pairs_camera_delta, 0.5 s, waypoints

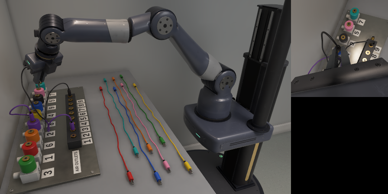R -378 -63 815, -48 59 65, 56 -37 74, 11. Base. Camera 498, 0 -88 -48

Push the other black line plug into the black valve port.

position x=-35 y=+23 z=+60 rotation rx=+4.7 ry=-3.7 rz=+2.7 grip=-11 | base forward=+0 left=+0 turn_left=+0.0
